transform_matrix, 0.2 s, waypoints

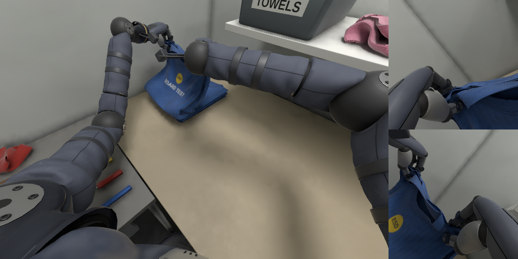R 648 192 233, 55 12 -83, 81 18 56, 3, tips 18 32 125, 21 52 126, 2 48 125, -12 44 120, -27 87 110. L 757 371 233, 55 -14 -82, -80 20 -57, 4, tips 17 -37 125, 23 -57 127, 4 -54 126, -12 -46 121, -28 -49 110. Base. Head 20 49. Camera 124 27 488, 62 23 -75, 34 -94 0
right matrix: -0.214 0.808 0.550 0.648 0.977 0.179 0.117 0.192 -0.004 0.562 -0.827 0.233; gripper: 0.003; thumb: 0.018 0.032 0.125; index: 0.021 0.052 0.126; middle: 0.002 0.048 0.125; ring: -0.012 0.044 0.120; little: -0.027 0.087 0.110
left matrix: -0.243 -0.800 0.548 0.757 -0.970 0.199 -0.139 0.371 0.002 -0.565 -0.825 0.233; gripper: 0.004; thumb: 0.017 -0.037 0.125; index: 0.023 -0.057 0.127; middle: 0.004 -0.054 0.126; ring: -0.012 -0.046 0.121; little: -0.028 -0.049 0.110
base: 0.000 0.000 0.000
head: 0.349 0.851

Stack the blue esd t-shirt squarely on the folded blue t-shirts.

right matrix: -0.188 0.811 0.554 0.664 0.982 0.158 0.102 0.183 -0.004 0.563 -0.826 0.218; gripper: 0.000; thumb: 0.019 0.068 0.108; index: 0.019 0.028 0.115; middle: 0.005 0.040 0.120; ring: -0.012 0.044 0.119; little: -0.027 0.089 0.109
left matrix: -0.222 -0.801 0.557 0.772 -0.975 0.183 -0.125 0.363 -0.002 -0.570 -0.821 0.217; gripper: 0.000; thumb: 0.020 -0.074 0.106; index: 0.019 -0.032 0.116; middle: 0.005 -0.043 0.120; ring: -0.012 -0.042 0.119; little: -0.028 -0.050 0.109
base: 0.000 0.000 -0.001
head: 0.346 0.852
